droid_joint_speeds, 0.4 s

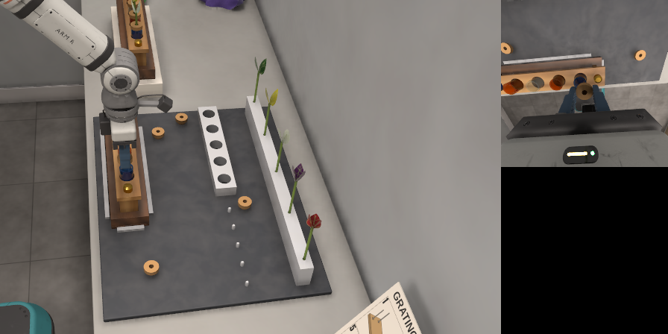R joints -1 20 119 -1 41 1, 503 5 179, 0 -1 -100, 0 -100 1, 30. Torso joints 562. Base. Camera 480 -1000 1154, 21 68 -70, 98 -20 9

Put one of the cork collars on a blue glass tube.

[-0.04, 0.04, 0.01, 0.00, -0.05, 0.05, 1.00, 0.000, 0.000, 0.000, 0.000]
